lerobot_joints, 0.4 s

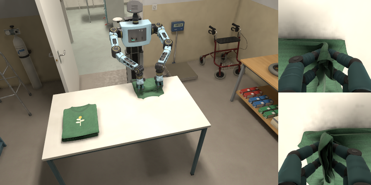R joints 73 10 -90 48 77 -73 -140, 600 -94 51, 8 0 -100, -100 0 -8, 1, tips 18 -9 128, 19 8 129, -19 9 129, -19 -7 128. L joints 74 11 -92 49 78 -73 -140, 600 97 51, 8 0 -100, 100 0 8, 1, tips 19 10 128, 19 -7 129, -19 -9 130, -19 7 128. Torso joints 736. Base. Camera 2047 -419 1215, -76 17 -63, 23 97 -2
{"right_j1.pos": 73.4, "right_j2.pos": 10.4, "right_j3.pos": -89.9, "right_j4.pos": 48.2, "right_j5.pos": 76.7, "right_j6.pos": -73.5, "right_j7.pos": -140.4, "right_grip.pos": 1, "right_thumb_x.pos": 18.3, "right_thumb_y.pos": -9.3, "right_thumb_z.pos": 128.0, "right_index_x.pos": 18.6, "right_index_y.pos": 8.3, "right_index_z.pos": 128.8, "right_middle_x.pos": -18.6, "right_middle_y.pos": 8.6, "right_middle_z.pos": 129.0, "right_ring_x.pos": -18.6, "right_ring_y.pos": -7.1, "right_ring_z.pos": 127.7, "left_j1.pos": 74.2, "left_j2.pos": 10.9, "left_j3.pos": -91.6, "left_j4.pos": 48.6, "left_j5.pos": 78.1, "left_j6.pos": -72.8, "left_j7.pos": -140.3, "left_grip.pos": 1, "left_thumb_x.pos": 18.7, "left_thumb_y.pos": 10.2, "left_thumb_z.pos": 128.3, "left_index_x.pos": 18.6, "left_index_y.pos": -6.6, "left_index_z.pos": 128.9, "left_middle_x.pos": -18.6, "left_middle_y.pos": -8.7, "left_middle_z.pos": 129.6, "left_ring_x.pos": -18.6, "left_ring_y.pos": 7.5, "left_ring_z.pos": 128.4, "t1.pos": 736.1, "forward.pos": 0.0, "left.pos": 0.0, "turn_left.pos": 0.0}

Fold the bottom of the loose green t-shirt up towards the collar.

{"right_j1.pos": 73.0, "right_j2.pos": 8.4, "right_j3.pos": -89.9, "right_j4.pos": 44.9, "right_j5.pos": 76.4, "right_j6.pos": -72.5, "right_j7.pos": -141.4, "right_grip.pos": 0, "right_thumb_x.pos": 18.4, "right_thumb_y.pos": 8.6, "right_thumb_z.pos": 119.2, "right_index_x.pos": 18.6, "right_index_y.pos": -20.9, "right_index_z.pos": 109.4, "right_middle_x.pos": -18.6, "right_middle_y.pos": -20.9, "right_middle_z.pos": 109.5, "right_ring_x.pos": -18.6, "right_ring_y.pos": 20.1, "right_ring_z.pos": 109.8, "left_j1.pos": 73.6, "left_j2.pos": 10.0, "left_j3.pos": -91.5, "left_j4.pos": 46.1, "left_j5.pos": 77.9, "left_j6.pos": -71.8, "left_j7.pos": -141.9, "left_grip.pos": 0, "left_thumb_x.pos": 18.3, "left_thumb_y.pos": -8.9, "left_thumb_z.pos": 118.8, "left_index_x.pos": 18.6, "left_index_y.pos": 21.9, "left_index_z.pos": 109.7, "left_middle_x.pos": -18.6, "left_middle_y.pos": 22.5, "left_middle_z.pos": 108.5, "left_ring_x.pos": -18.6, "left_ring_y.pos": -21.2, "left_ring_z.pos": 109.5, "t1.pos": 736.1, "forward.pos": 0.3, "left.pos": 0.0, "turn_left.pos": 0.0}
